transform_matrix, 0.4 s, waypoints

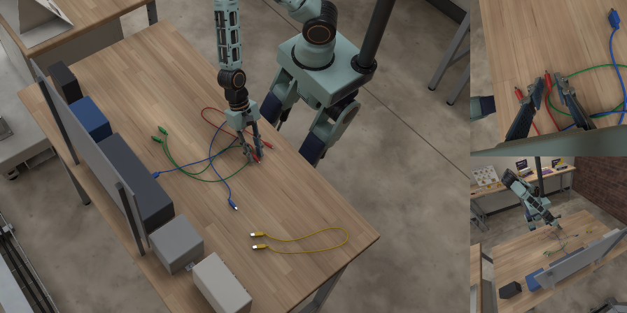R 376 126 27, 2 50 -86, 100 -2 1, 28. Base. Camera 1011 785 1451, -34 -41 -85, -79 61 3
matrix: 0.010 1.000 0.018 0.376 0.864 -0.018 0.503 0.126 0.504 0.011 -0.864 0.027; gripper: 0.028
base: 0.000 0.000 0.000

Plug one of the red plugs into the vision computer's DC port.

matrix: 0.012 1.000 0.015 0.375 0.865 -0.018 0.501 0.126 0.501 0.007 -0.866 0.025; gripper: 0.000
